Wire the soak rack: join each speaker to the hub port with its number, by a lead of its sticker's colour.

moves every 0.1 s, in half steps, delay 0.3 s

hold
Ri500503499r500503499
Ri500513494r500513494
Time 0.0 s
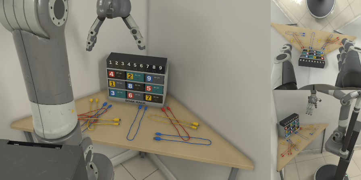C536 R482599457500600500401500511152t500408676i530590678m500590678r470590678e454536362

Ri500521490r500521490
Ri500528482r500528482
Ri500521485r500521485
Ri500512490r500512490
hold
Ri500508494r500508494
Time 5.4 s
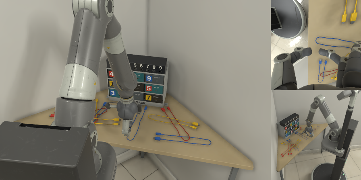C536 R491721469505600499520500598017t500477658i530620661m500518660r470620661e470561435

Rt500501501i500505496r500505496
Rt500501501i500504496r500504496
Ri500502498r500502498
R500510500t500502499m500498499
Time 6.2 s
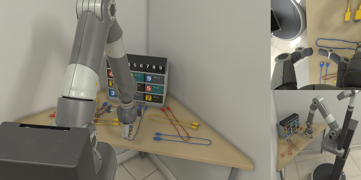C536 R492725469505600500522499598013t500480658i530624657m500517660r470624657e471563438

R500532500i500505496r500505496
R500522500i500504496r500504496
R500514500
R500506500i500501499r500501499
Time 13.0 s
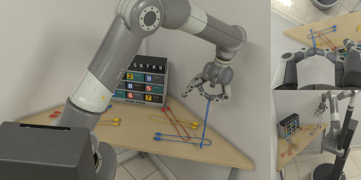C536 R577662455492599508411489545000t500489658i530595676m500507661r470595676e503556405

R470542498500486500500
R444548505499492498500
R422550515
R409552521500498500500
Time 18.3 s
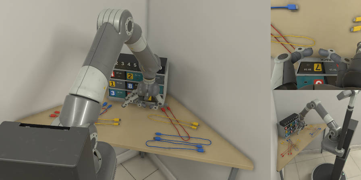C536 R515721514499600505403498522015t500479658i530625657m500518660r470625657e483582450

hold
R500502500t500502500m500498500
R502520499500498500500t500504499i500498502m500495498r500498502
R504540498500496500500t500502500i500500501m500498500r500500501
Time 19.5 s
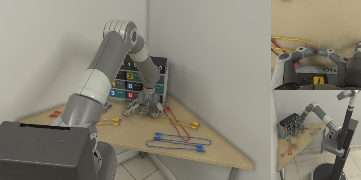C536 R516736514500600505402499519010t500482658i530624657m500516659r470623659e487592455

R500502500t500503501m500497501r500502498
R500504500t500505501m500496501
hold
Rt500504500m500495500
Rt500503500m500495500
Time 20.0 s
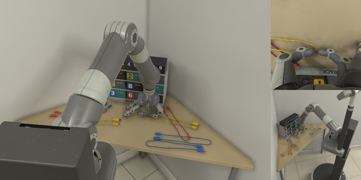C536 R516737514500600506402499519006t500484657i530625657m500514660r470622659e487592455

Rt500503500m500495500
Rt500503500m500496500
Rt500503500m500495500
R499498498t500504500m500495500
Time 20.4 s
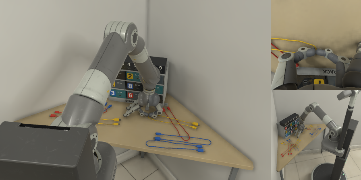C536 R516737514500600506402499519000t500488657i530625657m500509660r470622660e487592455

R499492498t500501500
R499484498t500502498i500499501m500496497r500502498
R500478500t500505497i500494505m500492495r500499501
R500484500t500508496i500493506m500489493r500495504
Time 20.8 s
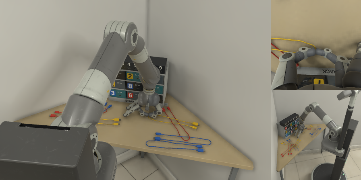C536 R516737514500600506402499519000t500489659i530625657m500508662r470622660e487592454

Ri500492506r500492506
Rt500507496i500492506r500491507
Ri500492506r500492506
R502496499i500492505r500492505
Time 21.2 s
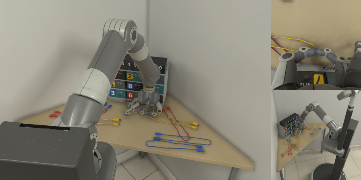C536 R516734514500600506402499519000t500489659i530619662m500508661r470617664e487589453

R511476494i500492505r500496503
R524454485499500503500i500492505r500497502
R539436475500498504500i500492505r500496502e518458466
R549426469501498506500i500492505r500499501e525454457
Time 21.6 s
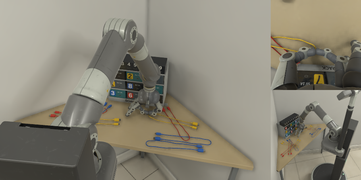C536 R517732514500600506402499519000t500489659i530609668m500508661r470608670e487588452

R555422466501500506500i500491504r500499501e529454453
R559422462501500506500i500493503r500497501e530458450
R560420464501500506500i500495502r500499500e526462452
R553418467499500507500r500502499
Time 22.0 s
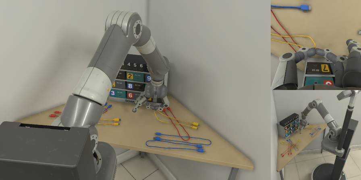C536 R527716507496600506402495518000t500489659i530600674m500508661r470607671e492578443

R537410476
R517406482499500503500
R493408483
R478416484
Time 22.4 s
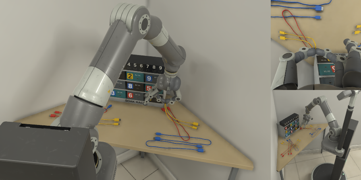C536 R538698500492599507402491518000t500489659i530595676m500508661r470603673e496569433

R476430488
R479446491
R483456493
R485458492
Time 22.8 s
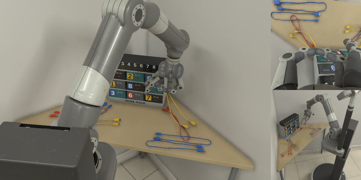C536 R535679497492599507402491518000t500489659i530595676m500508661r470606672e490559424

R484454491
R481450490
R481446490
R482450492
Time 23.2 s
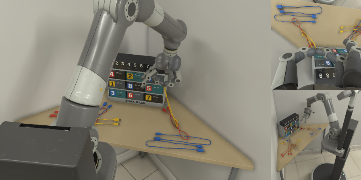C536 R531669495492599507402491518000t500489659i530595676m500508661r470606672e486554419

R488468495
hold
hold
hold
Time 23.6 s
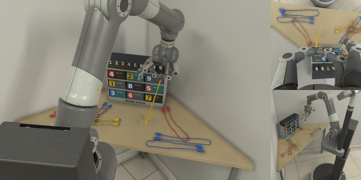C536 R528660493492599507402491518000t500489659i530595676m500508661r470606672e482550415

hold
hold
hold
hold
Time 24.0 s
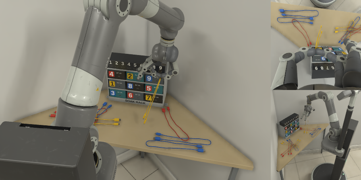C536 R528659493492599507402491518000t500489659i530595676m500508661r470606672e482550415

hold
hold
hold
hold
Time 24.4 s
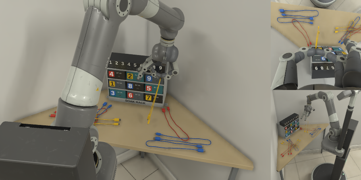C536 R528659493492599507402491518000t500489659i530595676m500508661r470606672e482550415

hold
hold
hold
hold
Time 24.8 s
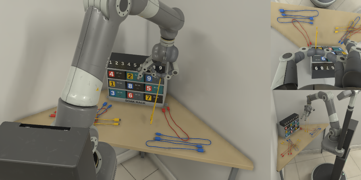C536 R528659493492599507402491518000t500489659i530595676m500508661r470606672e482550415

hold
hold
hold
hold
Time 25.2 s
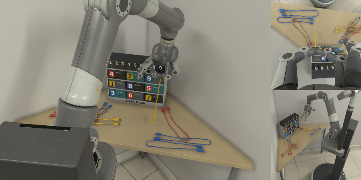C536 R528659493492599507402491518000t500489659i530595676m500508661r470606672e482550415

hold
hold
hold
hold
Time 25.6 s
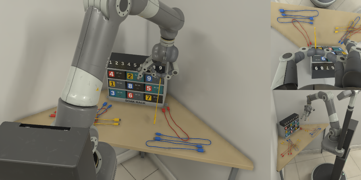C536 R528659493492599507402491518000t500489659i530595676m500508661r470606672e482550415

hold
hold
hold
hold
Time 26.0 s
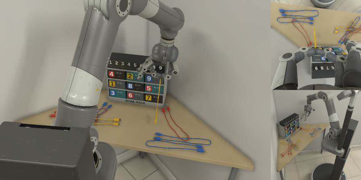C536 R528659493492599507402491518000t500489659i530595676m500508661r470606672e482550415

hold
hold
hold
hold
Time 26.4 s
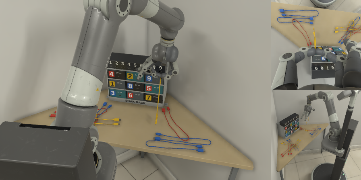C536 R528659493492599507402491518000t500489659i530595676m500508661r470606672e482550415

hold
hold
hold
hold
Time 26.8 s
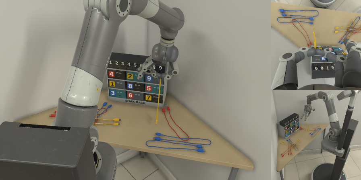C536 R528659493492599507402491518000t500489659i530595676m500508661r470606672e482550415

R491496496500498500500
R479490491500496500500
R466488487500492500500
R457490482500488500500
R446492479500486500500
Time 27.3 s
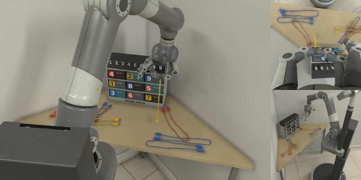C536 R527659493492599507402491517000t500489659i530595676m500508661r470606672e481549413

R434494474498484501500
R420496470498480501500
R411498466498478501500
R400504461498474501500
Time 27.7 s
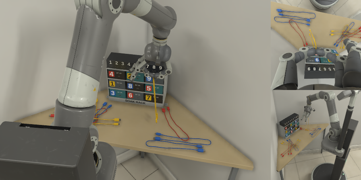C536 R516657488491599506401491508000t500489659i530595676m500508661r470606672e475545407

R392512458498472501500
R397518460498474501500
R406520464498476501500
R420522468499480503500
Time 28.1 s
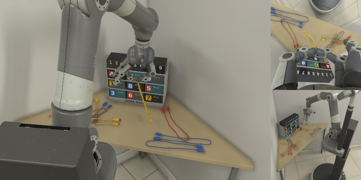C536 R495657480490599504401491490000t500489659i530595676m500508661r470606672e466540397

R431524473499482503500
R458530484498484501500
R482538496498488501500
R512546510498492501500
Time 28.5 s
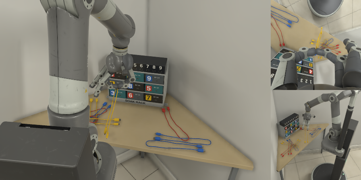C536 R477661473490599502404491475000t500489659i530595676m500508661r470606672e462539392

R538550520498494501500
R564552531
R582554538
R587554540503500501500
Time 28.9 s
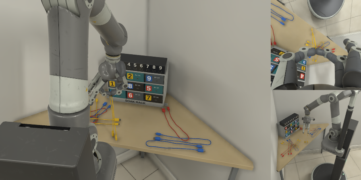C536 R474671473490599499407490465000t500489659i530595676m500508661r470606672e465541400

R586556538e546538564
R584558539
R582560540
R582564538
